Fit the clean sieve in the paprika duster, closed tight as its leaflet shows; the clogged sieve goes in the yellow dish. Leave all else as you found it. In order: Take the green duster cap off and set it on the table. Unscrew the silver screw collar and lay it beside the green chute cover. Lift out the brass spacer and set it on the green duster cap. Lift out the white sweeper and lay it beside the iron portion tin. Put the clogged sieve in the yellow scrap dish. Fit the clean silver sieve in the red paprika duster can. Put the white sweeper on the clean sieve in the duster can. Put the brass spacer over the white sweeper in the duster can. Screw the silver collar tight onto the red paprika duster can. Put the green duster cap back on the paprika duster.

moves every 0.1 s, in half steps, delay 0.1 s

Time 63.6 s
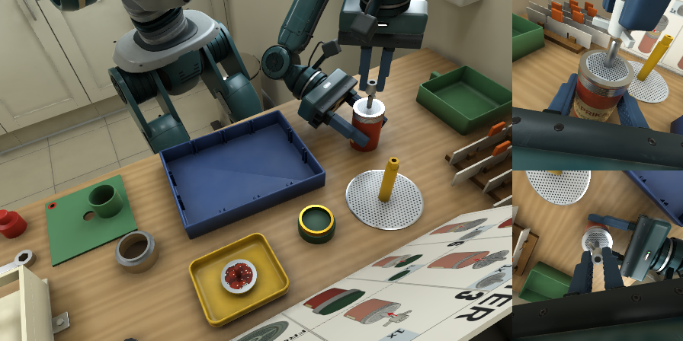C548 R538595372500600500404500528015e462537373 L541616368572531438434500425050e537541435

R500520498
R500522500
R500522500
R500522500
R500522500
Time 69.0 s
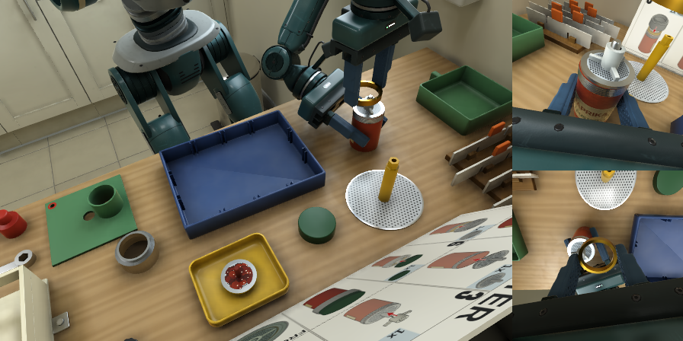C548 R534591365500600500421500439050e459536369 L541616368572531438434500425050e537541435

R516556525
R506554507
R500534500
hold
hold
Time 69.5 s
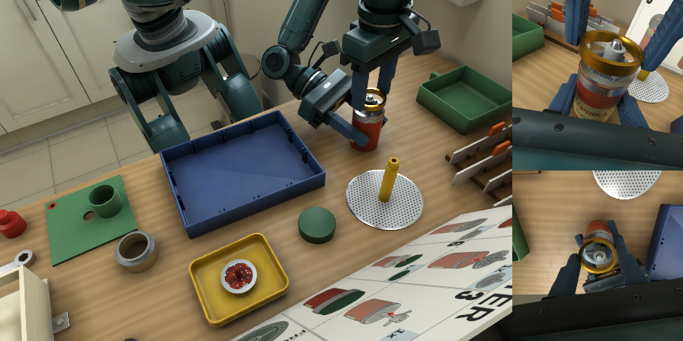C548 R538602372500600500421501439050e463542373 L541616368572531438434500425050e537541435

hold
R499500496
R497502495
R497508495
R500512498
R500512500
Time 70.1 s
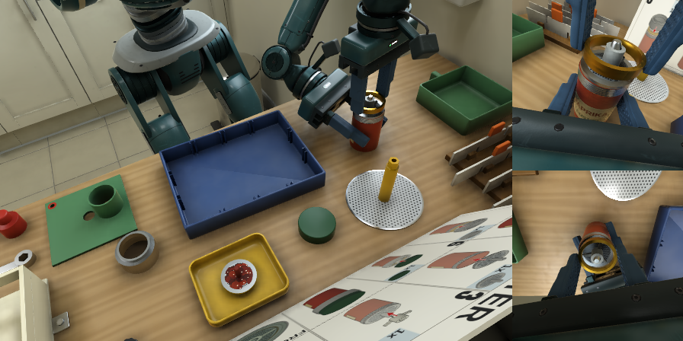C548 R537603371500600500421501439050e462542372 L541616368572531438434500425050e537541435

R500510500
hold
hold
R500504500500500502512
hold
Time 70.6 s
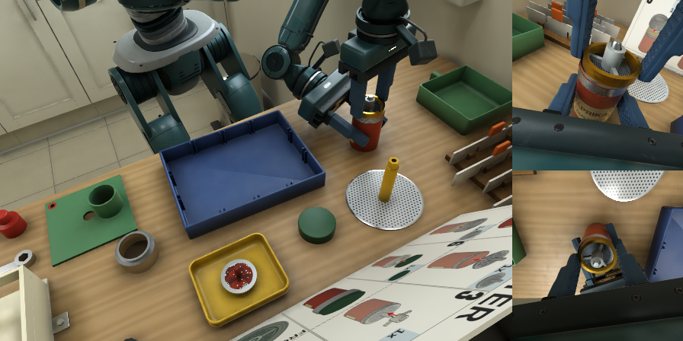C548 R538605371501600500421501439050e462543372 L541616368572531438434500425050e537541435

hold
hold
R500490500
R500476500
R500464500
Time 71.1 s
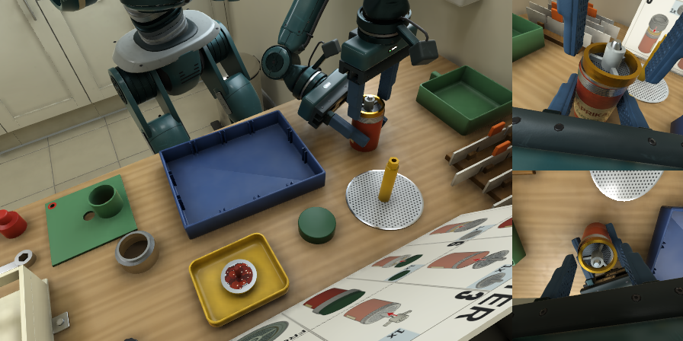C548 R538604371500600501421500439062e463543372 L541616368572531438434500425050e536541435

R498462500
R487458495
R465450481
R440460466500500500510
R419488454e421474435
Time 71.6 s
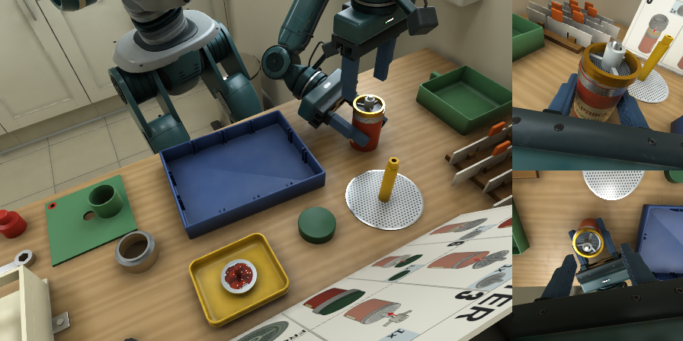C548 R532592368500600500421500439062e459537369 L541616368572531437434500425050e537541435

R409512448
R405524447
R405526447
R405528447
R407528446
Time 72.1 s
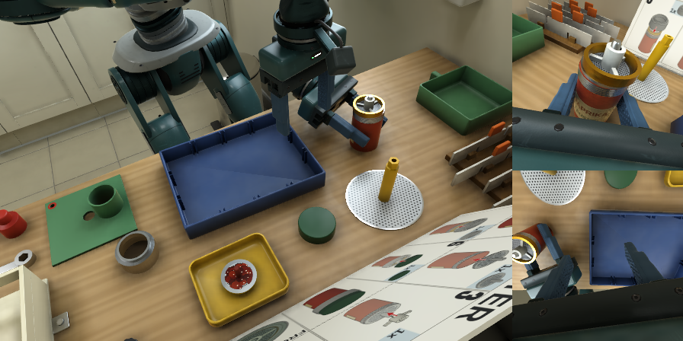C548 R507596354501600500421500439072e434534352 L541616368572531437434500425050e537541435

R407528446
R407526446
R407526446e411510486
R407526446e412510492
R407526446e416514498
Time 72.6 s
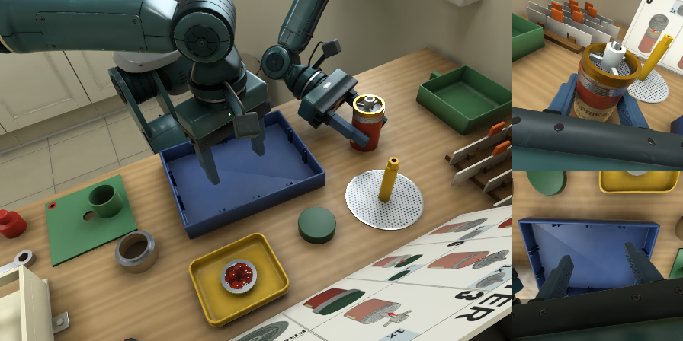C548 R481603339500600500421501439072e409538345 L541616368572531438434500425050e537541435

R407528448e419516503
R407528446e422518507
R407526446e423514512
R407526446
R421522454
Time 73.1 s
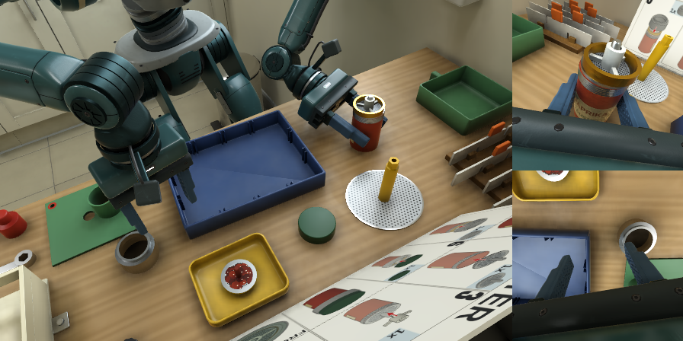C548 R455611324500600501421501438072e386542346 L541616368572531437434500425050e537541435

R441516465
R465510481
R486504493
hold
R500500500
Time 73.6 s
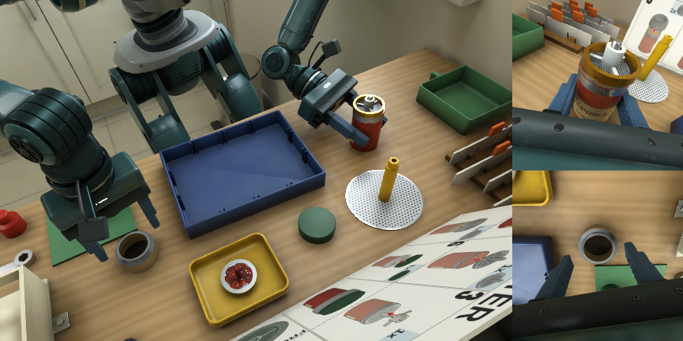C548 R444614318500600500421500438072e377545349 L541616368572531438434500425050e537541435

hold
R500514500
R500538498
R500548498
R500540498
R500524500
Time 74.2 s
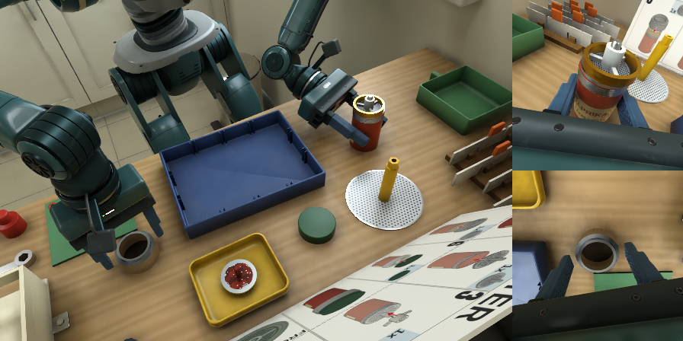C548 R444621317500600501421500439072e378547348 L541616368572531438434500425050e537541435

hold
hold
R500500500500500500475
R500500500
hold
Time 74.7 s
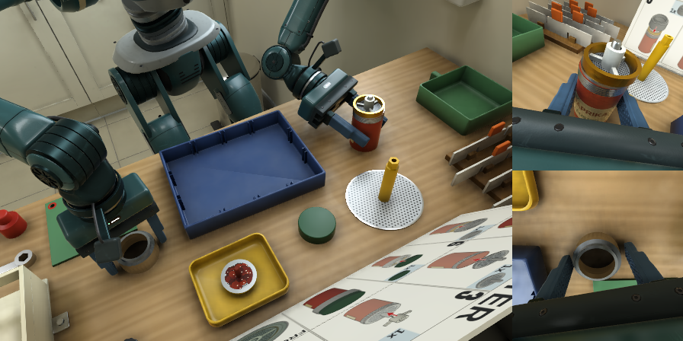C548 R444624317500600501421500439070e378548348 L541616368572531438434500425050e537541435

hold
hold
hold
R500488500
R502472502500498498500
R507446505500494500500
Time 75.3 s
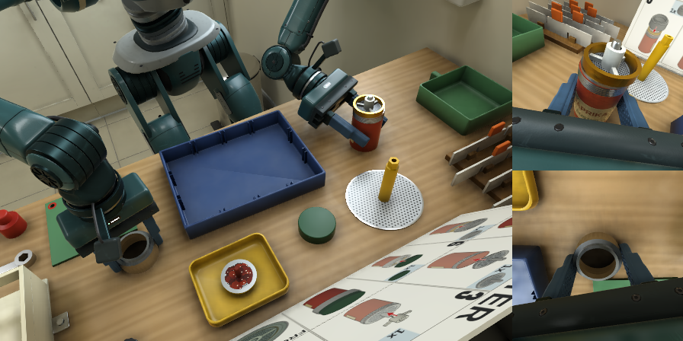C548 R444623317500600501421500439059e378548348 L541616368572531438434500425050e537541435

R514428509500490500500e500470502
R535422521500488500500
R556430533500486502500
R572450542500484502500
R582468548500484500500
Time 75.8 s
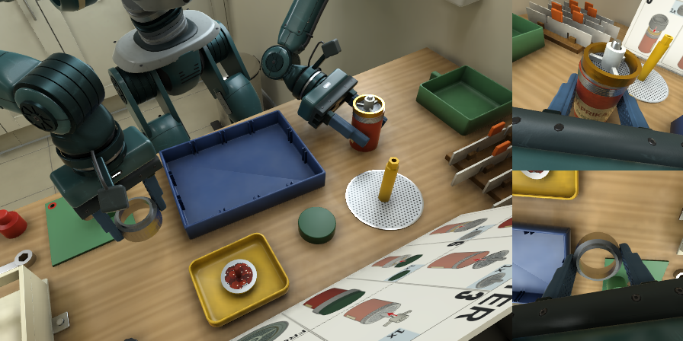C548 R451605322500600500427500431059e381541348 L541616368572531438434500425050e536541435

R586480549500486500500
R589486551500486500500
R589488551500484498500e577484496
R587488551500486498500
R586488549500486500500
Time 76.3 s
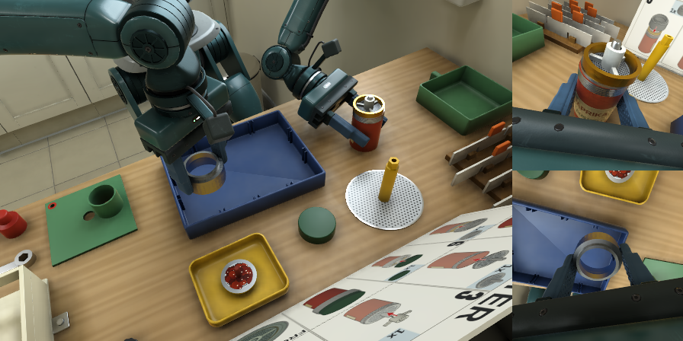C548 R475599335500600500438500421059e401537345 L541616368572531438434500425050e537541435

R589490551500484500500
R589488551500484498500
R587486551500486498500
R587486551500486500500e586490529
R589488551500486500500e587492535
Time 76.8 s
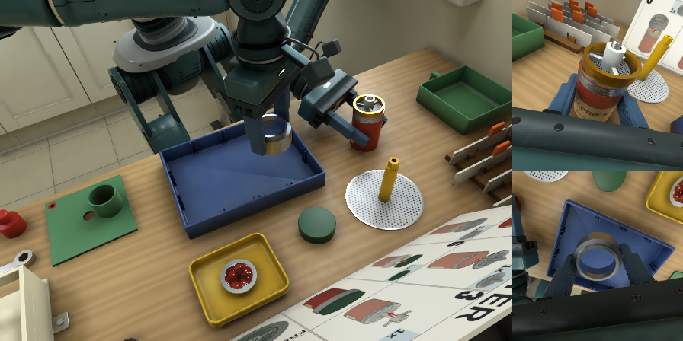C548 R499596349500600500450500414059e424536348 L541616368572531438434500425050e536541435

R588488549500486500500e586496541
R586488549500484498500
R587490551500484498500
R586494549500486498500
R579510544500486498500
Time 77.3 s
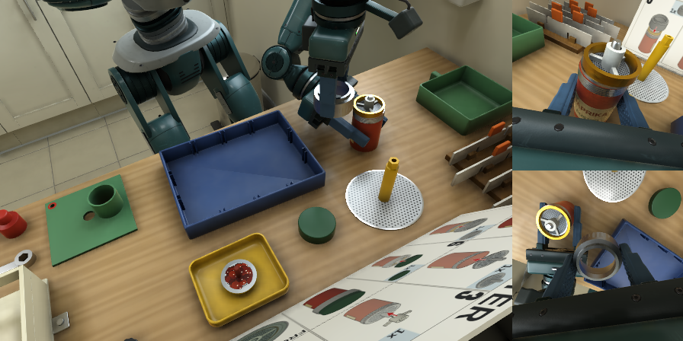C548 R524593363500600500463500407059e449535361 L541616368572531438434500425050e536541435

R565524537500488498500
R537532519498494500500
R511532504498498500500
R500522498
hold
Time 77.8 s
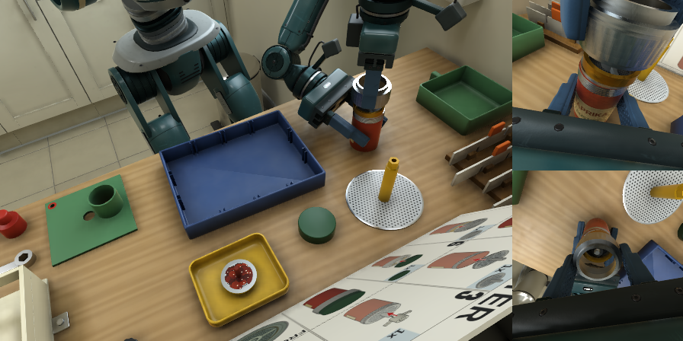C548 R537599372499600500471500404059e462541373 L541616368572531438434500425050e537541435

hold
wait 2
R502502500
R502508500
R500514502
R500516500
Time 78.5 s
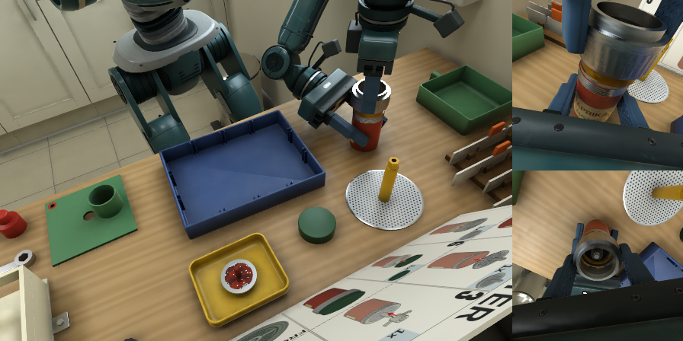C548 R538601371500600500471500404059e462542372 L541616368572531438434500425050e536541435

R500518500
R500518500
R500516500
R500512498500500500500
R500510498
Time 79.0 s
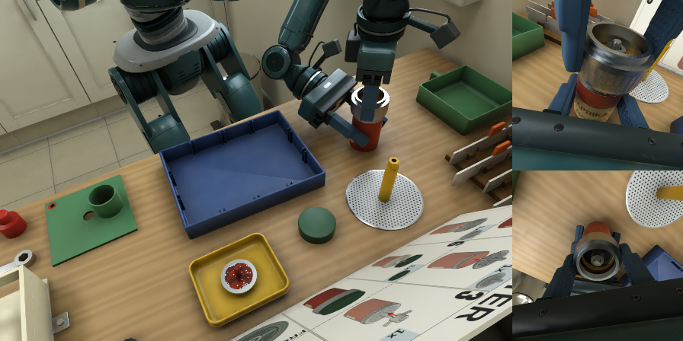C548 R538604372500600500471500404059e462544372 L541616368572531437434499425050e537541435

hold
hold
R500504500
R500504502498508500500
R500504502500546500500
R500504500500586500500
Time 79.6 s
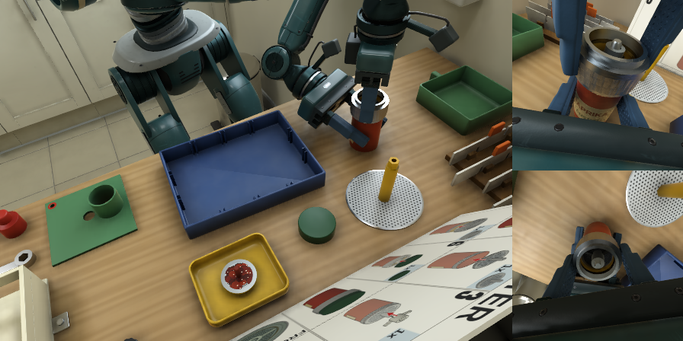C548 R538605372500600500464500407059e463544372 L541616368572531437434499425050e537541435

R500504500500606500500
R500504500500610500500
R500504500500610500500
R500504500500610500500
R500504500500610500500e498490502
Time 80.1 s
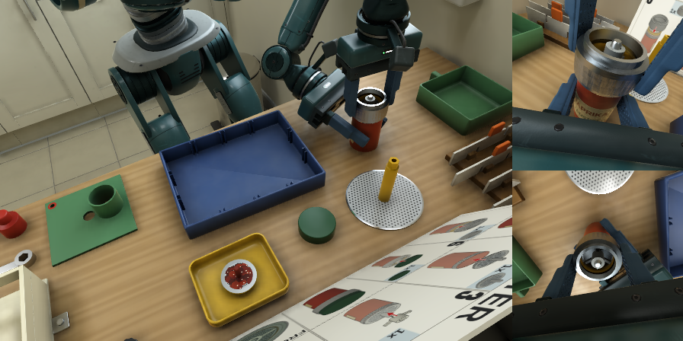C548 R538605372500600500402500479059e463543372 L541616368572531437434499425050e537541435

R498504500500610500500
R498504500500612500500
R500504500502610500500
R500504500502610500500
R500504500500610500500
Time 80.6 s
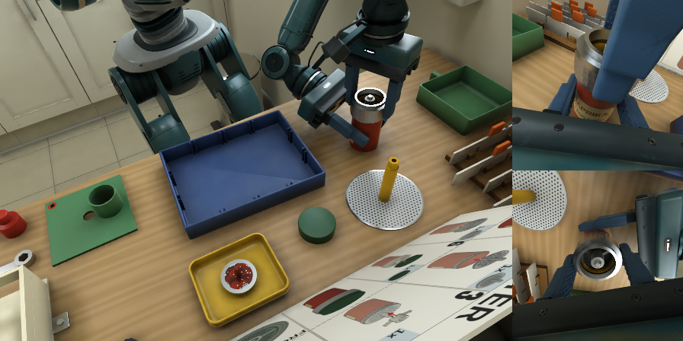C548 R538605372500600500432500574059e463541373 L541616368572531437434500425050e536541435

R500504500500610500500
R500504500500610500500
R500504500500612500500
R498504500500612500500e503486505
R498502500500610500500
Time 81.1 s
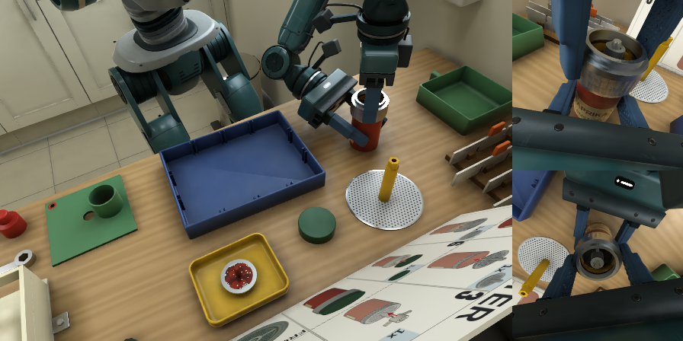C548 R538606372500600500530500595059e463540373 L541616368572531437434499425050e537541435

R500502500500610500500
R500502500500610500500
R500502500500608500500
R498502502500608500500
R500502502502610500500
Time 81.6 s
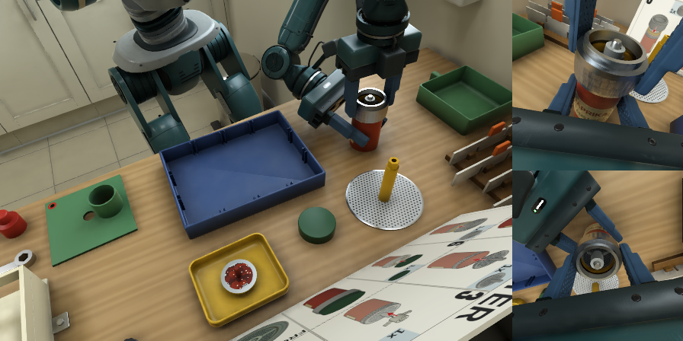C548 R538606372500600500597500522059e463537375 L541616368572531437434499425050e537541435

R500502500502610502500
R500502500502610502500
R500502502500608500500
R500502502500600500500
R500502500500562500500
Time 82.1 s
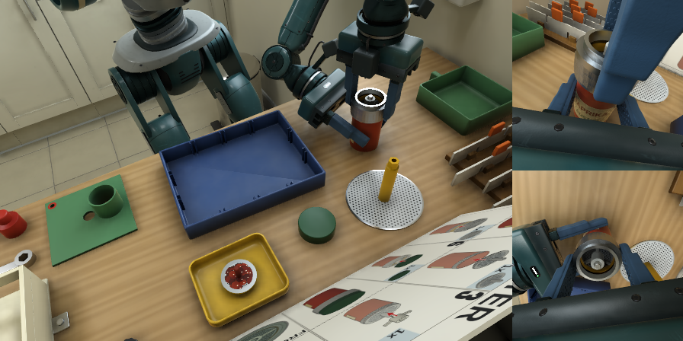C548 R538606372500600500569500428059e464535376 L541616368572531437434499425050e537541435

R500502500500522500511
hold
hold
hold
R500500500500492500500
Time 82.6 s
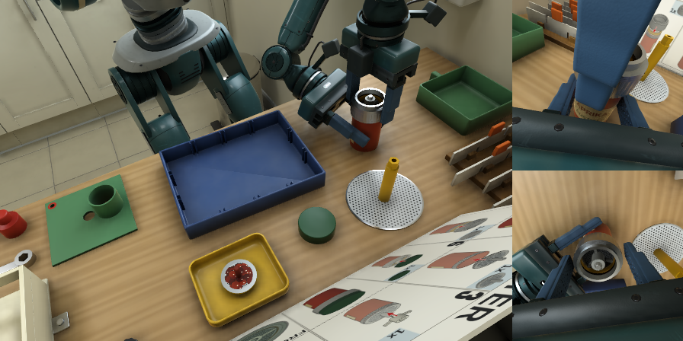C548 R538606372500600500554500416070e464535376 L541616368572531438434500425050e537541435

R500500500500454500500
R500500500500412500500
R500500500500394500500
R500500500498392500500
R500500500498390500500
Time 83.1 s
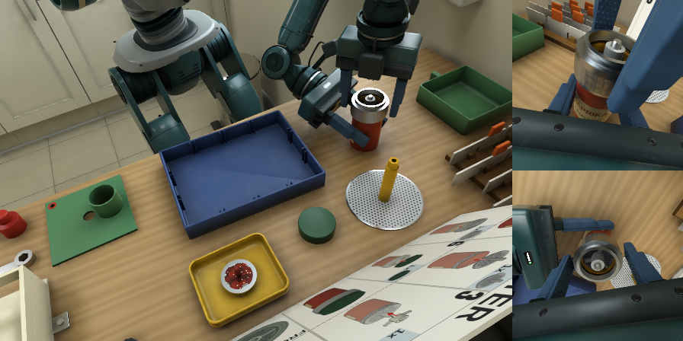C548 R538606372500600500594500466070e464536375 L541616368572531438434500425050e536541435

R500500500498390500500
R500500498500392500500e495502497
R498500500500392500500
R500500500498392500500
R500500500498390500500
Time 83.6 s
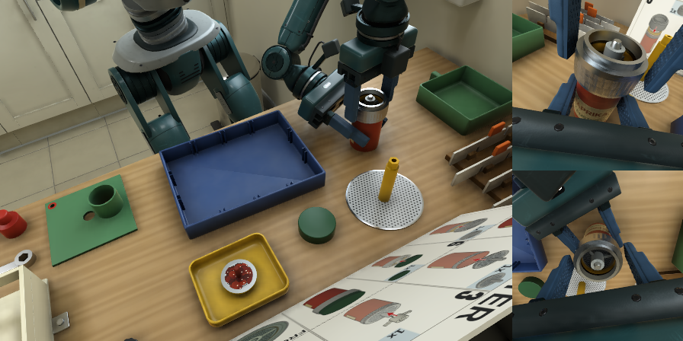C548 R538606372500600500576500564070e463538374 L541616368572531438434500425050e536541435

R500500500500392500500
R500500500500392500500
R500500500498392500500
R500500500498390500500
R500500500500390500500
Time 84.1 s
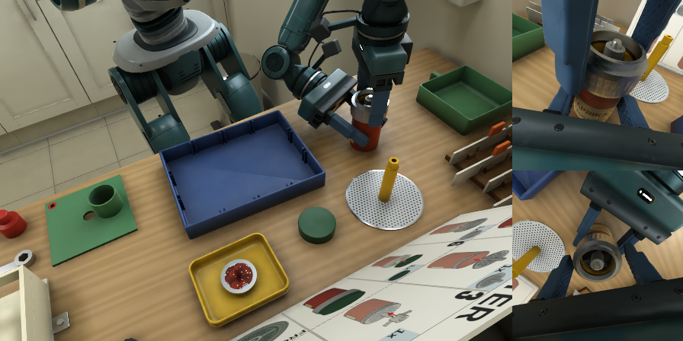C548 R538606372500600500483500599070e463540373 L541616368572531438434500425050e537541435

R500500500500392500500
R500500500500392500500
R500500500498390500500
R500500500498390500500
R500500500498392500500
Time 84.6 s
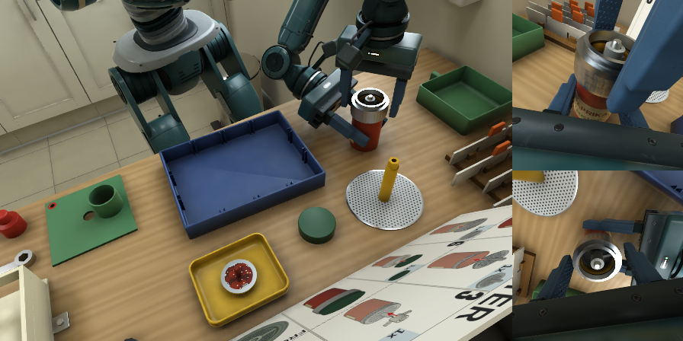C548 R538606372500600500406500535070e463542373 L541616368572531438434500425050e537541435

R500500500500392500500
R500500500500390500500e502496502
R500500500498392500500
R500498502498392500500
R500500500500392500500
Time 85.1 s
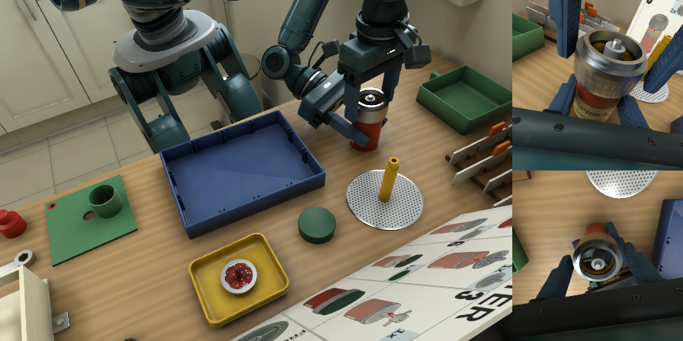C548 R538606372500600500422500437070e463543372 L541616368572531438434500425050e537541435

R500500498500398500500
R500502498498436500500
hold
R500500502
R498500502500500500476
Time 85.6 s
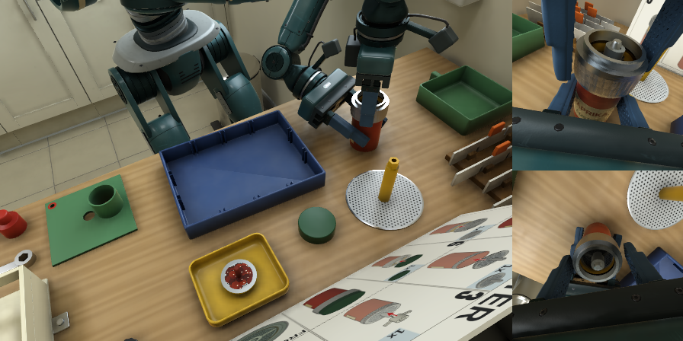C548 R538606372500600500471500404070e463544372 L541616368572531438434500425050e537541435

hold
hold
hold
hold
hold
R500498500502546500500
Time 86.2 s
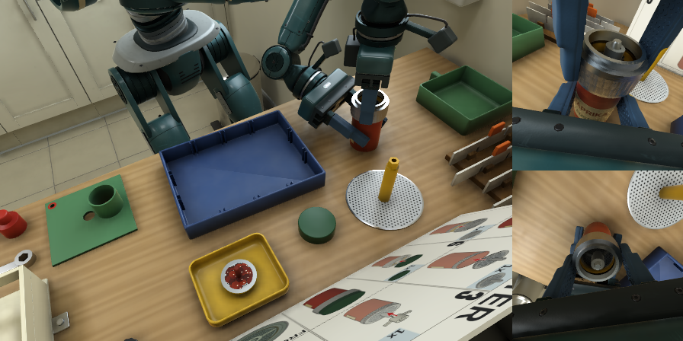C548 R538606372500600500471500404059e462544372 L541616368572531437434500425050e537541435

R500498500502594500500
R500498500502608500500
R502498500500608500500
R502500500500610500500
R500500500500610500500
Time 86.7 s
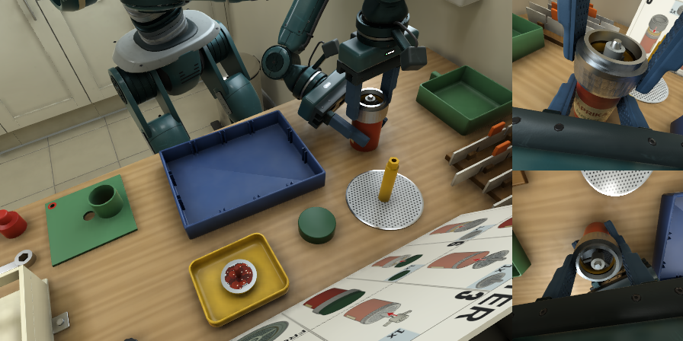C548 R538606372500600500408500460059e463543372 L541616368572531437434500425050e537541435

R500498498500608500500
R500498498500608500500
R500498498500610500500
R498498500500610500500
R498500500500610500500e500486502
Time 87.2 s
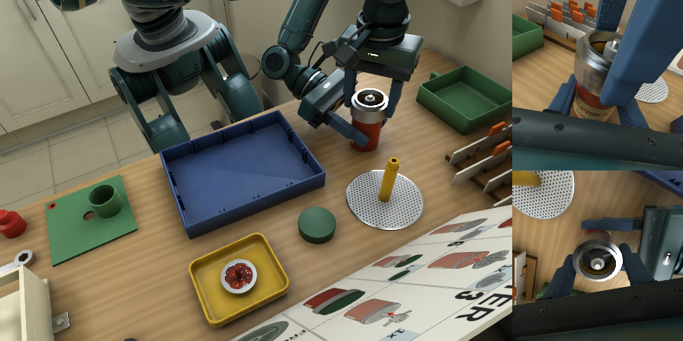C548 R538606372500600501419500559059e463543373 L541616368572531437434500425050e537541435

R498500500500608500500
R500498500500608500500
R498498498500610500500
R498498500500610502500
R498498500500608502500
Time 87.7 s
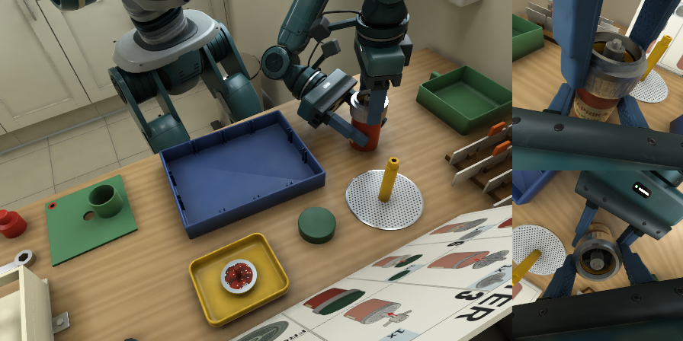C548 R538606372501600500510499599059e463540373 L541616368572530437434500425050e536541435

R498500500500608502500
R498500500500608502500
R498498500500610502500
R498498502500610502500
R498498502500608502500
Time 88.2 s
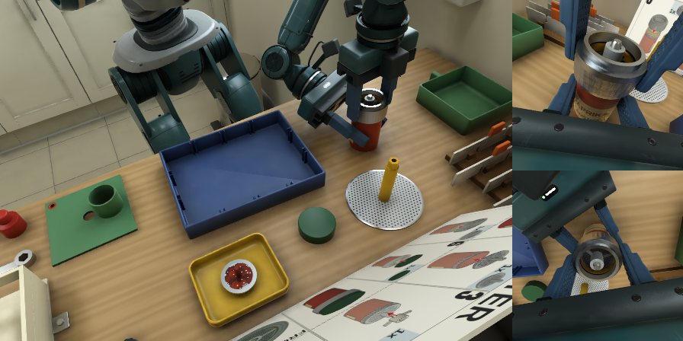C548 R538607372501600501591499541059e463539374 L541616368572531437434499425050e537541435

R498498502500608502500
R498498502500610502500e507484513
R498498502500610502500
R500498502500608502500
R500498502502600502500
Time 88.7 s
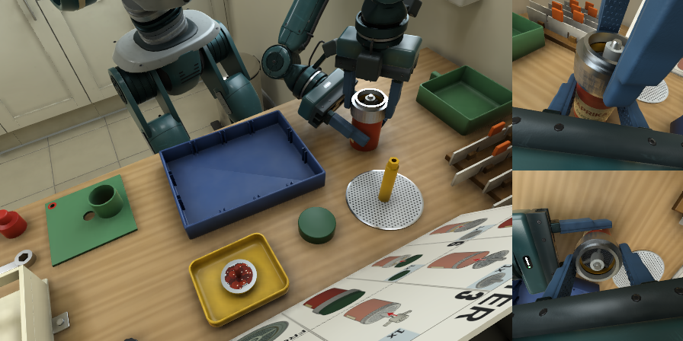C548 R538607372501600500582499442059e464535375 L541616368572531437434499424050e537541435

R500498500502562502500
R498498500500522500511
R498498502500504500500
hold
R500498502
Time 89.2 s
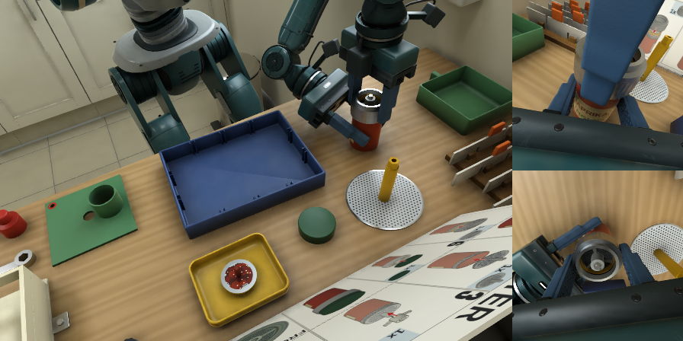C548 R538607372500600500554500416059e464534376 L541616368572531437434499425050e537541435

hold
hold
hold
hold
R500500500500492500500
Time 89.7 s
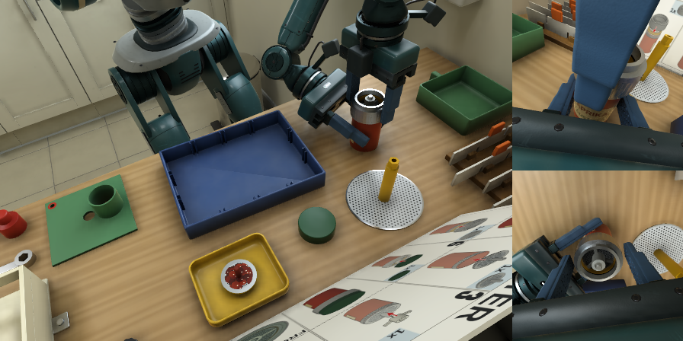C548 R538606372500600500554500416070e464534376 L541616368572531438434500425050e536541435

R500500500500454500500
R500500498500412500500
R500500498498394500500
R500500500498392500500
R500502500498392500500
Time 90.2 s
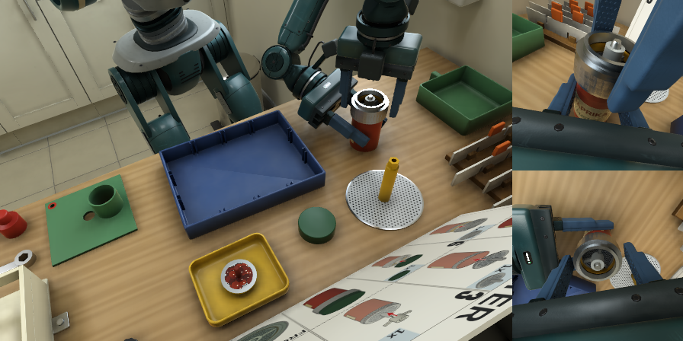C548 R538606372500600500594500467070e464536375 L541616368572531438434500425050e537541435

R500500498498392500500
R500500500498390500500
R500500500498390500500
R500500500500392500500
R500500500500392500500
